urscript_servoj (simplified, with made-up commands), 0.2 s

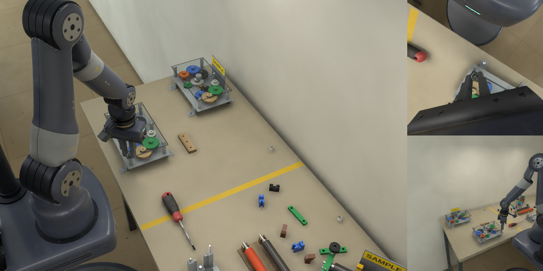R joints -35 25 123 0 33 166, 286 160 909, -1 0 -100, -75 66 0, 16. Torso joints 534. Base. Camera 78 -800 1907, 31 65 -70, 90 -43 -1
servoj([-0.6137, 0.4279, 2.1494, 0.0035, 0.5722, 2.8981])
rq_move(218)
set_torso([0.534])
set_base([0.000, 0.000, 0.0000])

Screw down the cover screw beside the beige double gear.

servoj([-0.6157, 0.4291, 2.1496, -0.0011, 0.5715, 2.7034])
